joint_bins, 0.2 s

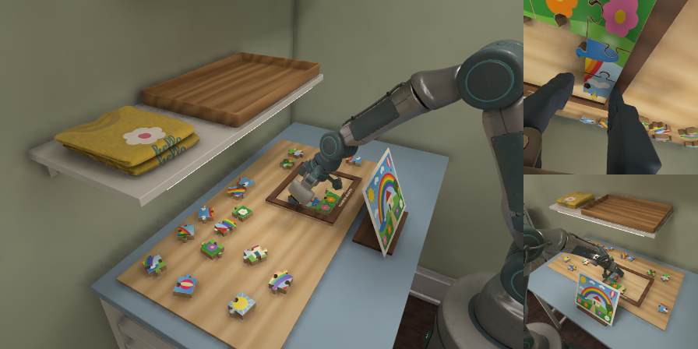R joints -4 23 113 18 17 -28, 629 61 44, 46 12 -88, -26 97 0, 57. Torso joints 18. Base. Camera 80 747 694, 60 -59 -54, -71 -71 -1

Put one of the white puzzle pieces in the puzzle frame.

128 125 127 124 132 132 161 128 128 128 128
